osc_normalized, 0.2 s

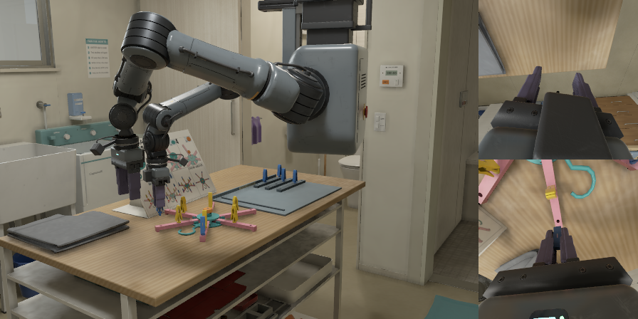R 552 -28 98, -1 0 -100, -74 67 0, 14. L 495 236 207, 0 0 -100, -85 53 0, 59. Base. Camera -199 1309 542, 32 -93 -20, -94 -33 -1

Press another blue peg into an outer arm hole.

[0.007, 0.013, -0.104, 0.000, 0.000, 0.000, 1.00, 0.000, 0.000, 0.000, 0.000, 0.000, 0.000, -0.27, 0.000, 0.000, 0.000]
